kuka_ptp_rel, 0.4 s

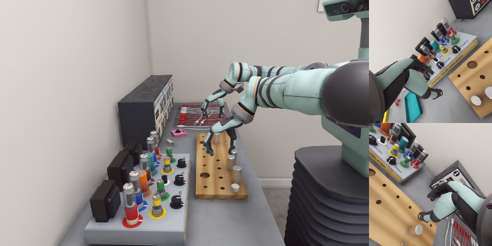R joints 62 73 -41 127 90 -103 99, 491 -218 181, 0 0 -100, 100 -2 0, 42, tips 13 12 104, 18 66 105, 4 67 105. L joints 106 59 -87 122 89 -90 119, 492 100 179, 0 -1 -100, -100 1 0, 42, tips 13 -12 105, 18 -67 105, 4 -67 105. Torso joints 225. Base. Camera 564 713 494, 5 -94 -35, -100 -4 -3

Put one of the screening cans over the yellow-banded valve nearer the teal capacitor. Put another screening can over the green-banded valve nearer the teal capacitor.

R: PTP_REL {A1 1.81, A2 -2.72, A3 -1.70, A4 -2.35, A5 -0.10, A6 -1.70, A7 0.29}
L: PTP_REL {A1 -1.72, A2 1.04, A3 0.32, A4 -1.49, A5 -1.15, A6 2.11, A7 -3.04}
L: GRIP(42.4)
SET_base({forward -50.8, left -56.9, turn_left 0.00})
